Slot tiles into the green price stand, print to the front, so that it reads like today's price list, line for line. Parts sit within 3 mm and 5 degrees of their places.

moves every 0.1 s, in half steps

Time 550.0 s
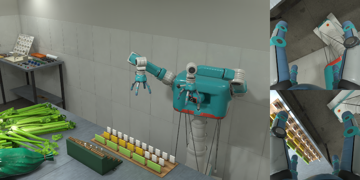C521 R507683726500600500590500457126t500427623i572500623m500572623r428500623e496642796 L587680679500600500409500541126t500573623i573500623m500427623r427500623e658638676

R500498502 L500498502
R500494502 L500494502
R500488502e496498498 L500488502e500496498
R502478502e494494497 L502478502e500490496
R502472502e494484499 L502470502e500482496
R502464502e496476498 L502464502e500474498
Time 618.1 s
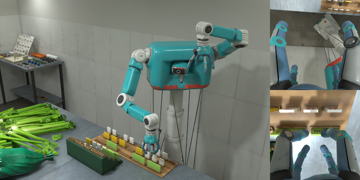C521 R523740616500600500509500400038t500474623i525500623m500526623r474500623e484682676 L588609627500600500401500485126t500573623i573500623m500427623r427500623e648575661

R566510492
R548508494
R526502499
R508498499
hold
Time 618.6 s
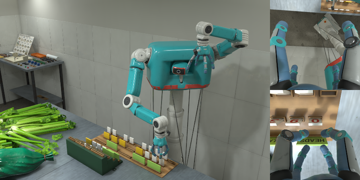C521 R534742614500600500509500400038t500474623i525500623m500526623r474500623e493682673 L588609627500600500401500485126t500573623i573500623m500427623r427500623e648575661

R500498502
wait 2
R512522517t500504500i496500500m500495500r504500500
R522546530
R519550528t500504500m500495500
R510540515500498500500t500504500i496500500m500495500r504500500
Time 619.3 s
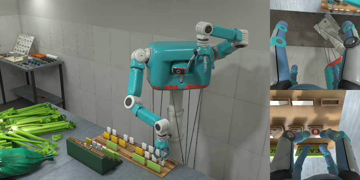C521 R538750618500600500509500400030t500478623i522500623m500521623r478500623e495684676 L588609627500600500401500485126t500573623i573500623m500427623r427500623e648575661

R503530506t500504500i496500500m500495500
R500522502t500504501m500495500r504500501
R500510502t500504501i496500501m500495500r504500501
R500502502t500505500i496500500m500495500r505500500
Rt500506500i495500500m500495500r506500500
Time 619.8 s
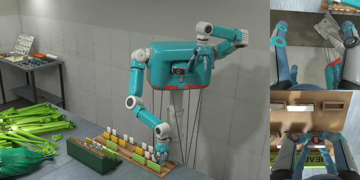C521 R538755619500600500510500400017t500484624i517500623m500515623r483500624e497684676 L588609626500600500401500485126t500573623i573500623m500427623r427500623e648575661

Rt500506500i494500500m500494500r506500500
Rt500505500i495500500m500494500r506500500
R500494500t500501500i495500500m500499500r506500500
R500482502t500507496i491500496m500490495r509500495
R500464502t500520487i475500482m500473480r526500481
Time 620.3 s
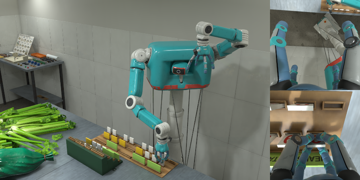C521 R538754619500600500510500400009t500489624i512500624m500511624r489500624e497684676 L588609626500600500401500485126t500573623i573500623m500427623r427500623e648575661

R496446502t500529477i464500466m500461464r537500465
R492432503t500530474i462500461m500460459r538500461
R475422509498500500500
R453422511t500529476
R425444517
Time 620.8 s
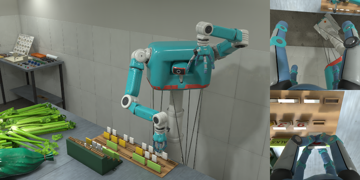C521 R533737620500600499510499400004t500492622i510500622m500509623r491500622e488684678 L588609626500600500401500485126t500573623i573500623m500427623r427500623e648575661

R410468520500500500500
R402482521
R400486522498500500500
R400486522
R402486521498500500500
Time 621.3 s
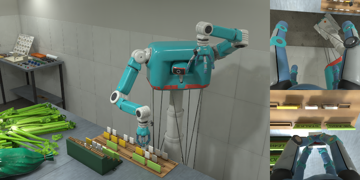C521 R507731626500600498509498400004t500492622i509500622m500509623r491500622e469681688 L588609626500600500401500485126t500573623i573500623m500427623r427500623e648575661

R402486519
R400486520
R400484522498500500500
R400486522
R402486521
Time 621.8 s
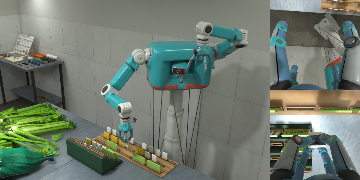C521 R483728630501600497509497400004t500492622i509500622m500509623r491500622e453674700 L588609626500600500401500485126t500573623i573500623m500427623r427500623e648575661

R402486521498500502500
R400486522t500527477m500460458
R400488522498500500500
R400496522
R404508519498500500500
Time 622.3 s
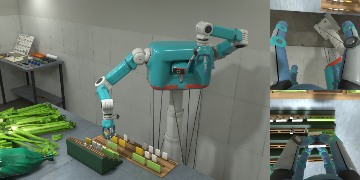C521 R454726637501600496510496401004t500492622i509500622m500509623r491500622e443665710 L588609627500600500401500485126t500573623i573500623m500427623r427500623e648575661

R421526515
R443540513
R469542510
R489536505
R498520502
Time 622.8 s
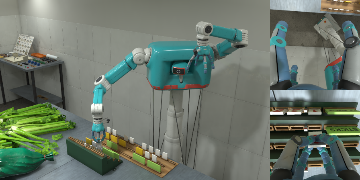C521 R441735640501600495510495401004t500492622i509500622m500509623r491500622e442665712 L588609627500600500401500485126t500573623i573500623m500427623r427500623e648575661

hold
R500498502498500500500
hold
hold
R498514500500500498500t500527478i463501462m500460457r538501461
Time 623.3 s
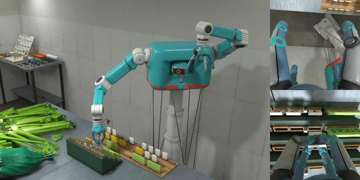C521 R441736640501600495510495401004t500492622i509500622m500509623r491500622e443665713 L588609627500600500401500485126t500573623i573500623m500427623r427500623e648575661

R498530500498502496500
R498528500
R500520500i463501462r538501461
R500516500i463501462r538501461
R500516502i463501462r538501461
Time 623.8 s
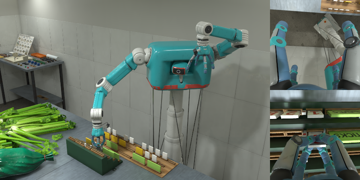C521 R440743640502600494509494401004t500492622i509500622m500509623r491500622e445668712 L588609627500600500401500485126t500573623i573500623m500427623r427500623e648575661

R500510502i463501462r538501461
Rt500527479i463501462r538501461
Ri463502462m500460456r538502461
Ri463502462r538502461
Rt500521485i469502474m500466470r532502473
Rt500508496i488501493m500486492r513501493
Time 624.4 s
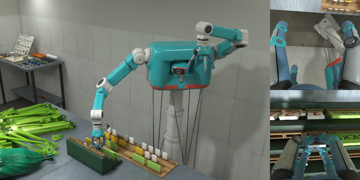C521 R440745640502600494509493401004t500492622i509500622m500509623r491500622e446669711 L588609627500600500401500485126t500573623i573500623m500427623r427500623e648575661

Rt500499500i501500500m500501500r499500500
Rt500498500i502500500m500502500r498500500
Rt500497500i504500500m500503500r497500500
Rt500497499m500503499r498500499
Rr498500499
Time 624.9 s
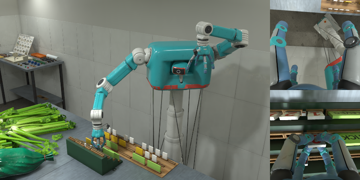C521 R440745640502600494509494401013t500487622i513500622m500514623r487500623e446669712 L588609627500600500401500485126t500573623i573500623m500427623r427500623e648575661

Ri502500500
Ri501500500r499500500
Rm500501500
Rt500499501r499500501
Ri501500501
Rt500498501
R500494500t500494500i505500500m500505500r495500500
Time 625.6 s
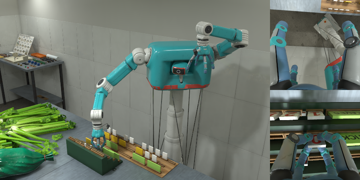C521 R440745640502600494509493401016t500486623i515500623m500515623r485500623e446669712 L588609627500600500401500485126t500573623i573500623m500427623r427500623e648575661

R500478500t500489500i511500500m500511500r490500500
R500456502i510500500
R500436502502500500500
R508426499
R532436494
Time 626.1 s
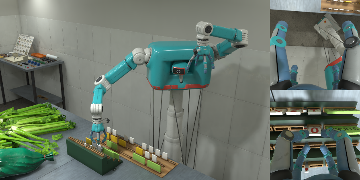C521 R441733639502600494509494401037t500475623i525500623m500525623r475500623e442664713 L588609627500600500401500485126t500573623i573500623m500427623r427500623e648575661

R559456489502500500500r499500500
R581484485
R593506483502500500500
R599516483502500500500
R597518483502500502500
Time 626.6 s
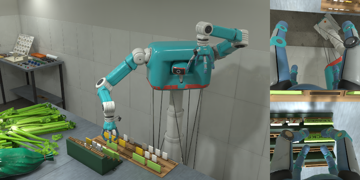C521 R462730635502600496508496400038t500475623i526500623m500526623r474500623e446668708 L588609627500600500401500485126t500573623i573500623m500427623r427500623e648575661

R597518485
R597516485502500500500
R597516483e554538462
R597518483502500500500
R597518485502500500500
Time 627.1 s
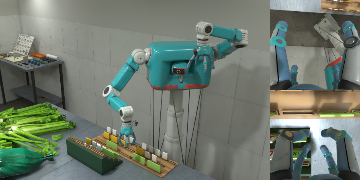C521 R488735630501600498509498400038t500475623i526500623m500526623r474500623e459678698 L588609627500600500401500485126t500573623i573500623m500427623r427500623e648575661

R597516483502500500500
R597516483502500500500
R595516483502500502500
R587514486502500502500
R577512487502500500500
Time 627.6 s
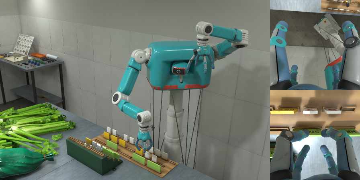C521 R511740626500600499509499400038t500475623i526500623m500526623r474500623e475684687 L588609627500600500401500485126t500573623i573500623m500427623r427500623e648575661

R561510491
R547506493
R526502497
hold
hold
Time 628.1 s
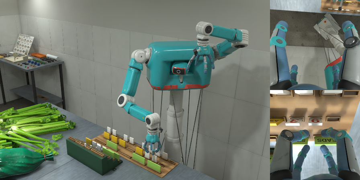C521 R524742623500600500509500400038t500475623i526500623m500526623r474500623e483685683 L588609626500600500401500485126t500573623i573500623m500427623r427500623e648575661

R498498502
hold
R507512509t500504500i495500500m500496500r505500500
R519536522
R521548528i495500500m500496500r505500500
